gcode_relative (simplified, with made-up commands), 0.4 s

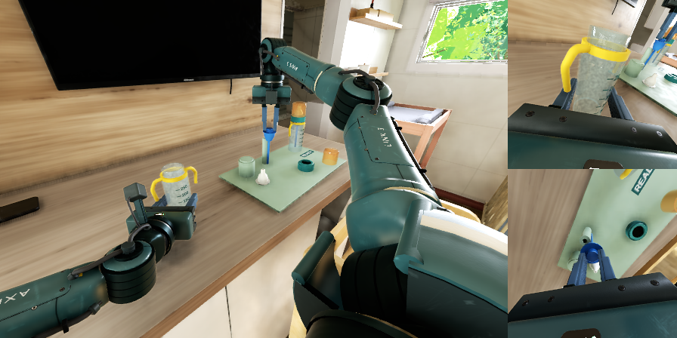R 466 -575 149, 1 0 -100, -80 -60 -1, 22. L 471 -238 48, 67 -73 -17, -74 -68 -1, 55. Base. Head -49 29. Camera 89 -68 336, 58 -66 -48, -75 -66 0

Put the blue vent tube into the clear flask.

T1 G91 G1 X-0.2 Y0.1 Z17.1 A0.0 B0.0 C0.0 S15.7
T2 G91 G1 X0.0 Y0.0 Z0.0 A0.0 B0.0 C0.0 S41.4
